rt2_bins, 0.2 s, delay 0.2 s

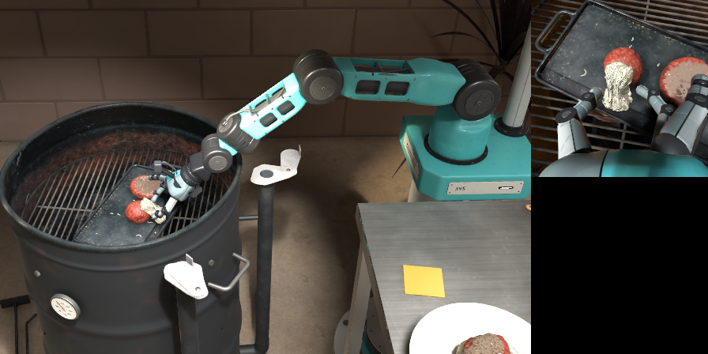R 102 -773 791, 2 -70 -71, -99 -10 8, 45, tips 0 -31 122, 19 86 108, 0 29 123, -19 87 108. Camera 1424 -590 1939, -78 6 -62, 5 100 2

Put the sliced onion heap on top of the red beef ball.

0 128 128 128 128 128 128 197 128 129 127 128 128 128 128 126 126 128 127 129
